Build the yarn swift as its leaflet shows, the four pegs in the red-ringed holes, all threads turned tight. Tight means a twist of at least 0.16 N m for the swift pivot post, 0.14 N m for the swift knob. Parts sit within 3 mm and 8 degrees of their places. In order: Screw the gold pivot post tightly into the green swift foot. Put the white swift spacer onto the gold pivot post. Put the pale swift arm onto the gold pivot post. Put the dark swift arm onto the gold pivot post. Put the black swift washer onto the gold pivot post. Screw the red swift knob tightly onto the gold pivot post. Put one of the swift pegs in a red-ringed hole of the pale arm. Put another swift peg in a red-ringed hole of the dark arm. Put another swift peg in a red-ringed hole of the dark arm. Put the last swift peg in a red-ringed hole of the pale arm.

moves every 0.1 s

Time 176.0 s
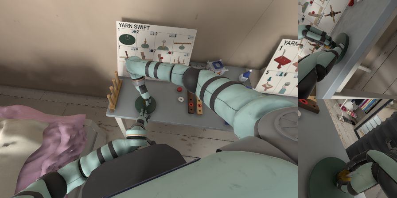C561 R502658337501600500537500407021t514525604i517558605m503558605e546588318 L496668305487599506481503402024t546413563i523380582m504372587e434619240

R502499498501544501500i500491498 Lm503505504
R502499498500551500500 Lm503505503
R501500499500554501500t501516495i500490498m500493498
R501500499500554501500t501517494 Lm503504502
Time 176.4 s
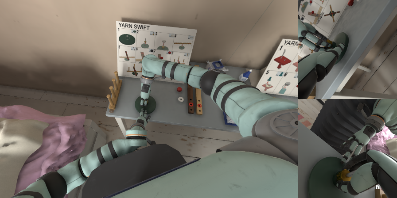C561 R502658336501600500469501405021t514524604i518558605m503558605e562591317 L495668305487599506481503402025t546413563i523380582m504371585e434619240

R501500499500553501500t501518494i499489497 Li500500499m503506504
R501500499500554501500 Li500500499
R501500499501554501500t500518494e537505483 Lm503506505
R500500499501553501500 Li499501501
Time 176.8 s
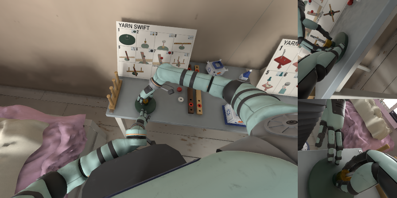C561 R502658336501600500409501459021t514525604i518558605m503557605e582594309 L495668305487599505481502402025t546413563i523379580m504371583e434619240

R500500499500553501500
R500500499500554501500e514517476 Lm502505506
R499500499501553501500 Lm502506507
R499500500501553501500
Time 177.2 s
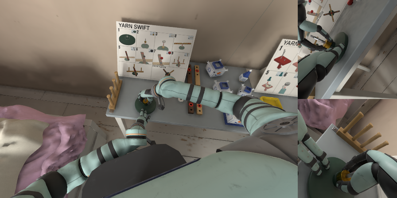C561 R502658335501600499408501538020t513524604i518557605m503557605e590601297 L495668305487599505481502402025t546413563i522379580m504371583e434619241

R499500501501554500500 Lm502506507
R500500501501549500500 Li500501502m503506508
R501500501501538500500
R501500501501524499500t500510497i500496499m500497499
